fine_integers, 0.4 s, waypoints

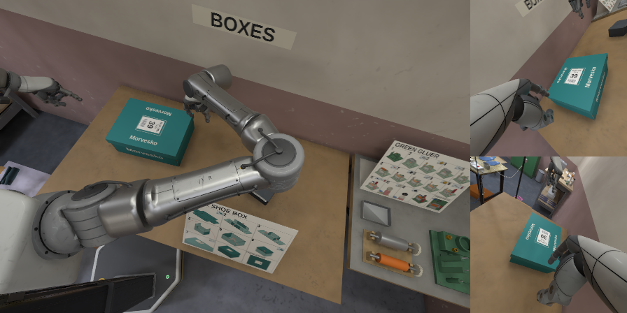R 487 -445 363, -9 -15 -98, 53 83 -17, 38, tips 12 13 134, 16 89 136, 7 47 80, -11 43 71. L 574 95 333, 1 0 -100, -61 79 0, 4, tips 21 -59 127, 28 -117 133, 5 -42 94, -11 -37 81. Base. Camera -40 -490 1062, 44 -11 -89, -7 -99 9
48703,-44510,36294,-8675,-29645,2607,3820,1244,1335,13440,1604,8851,13574,704,4698,8013,-1061,4333,7135,57360,9451,33328,-10055,29702,-4,422,2060,-5890,12657,2835,-11653,13300,544,-4210,9447,-1054,-3653,8054,0,0,0

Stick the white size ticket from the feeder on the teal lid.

48781,-44543,36235,-8668,-29637,2610,3824,1216,1386,13433,1626,8803,13573,694,4716,7959,-1062,4358,7153,57446,9405,33292,-10056,29701,-7,10370,851,1004,13357,2481,-11268,13515,626,-11109,13531,-1121,-10595,13172,6,4,-3
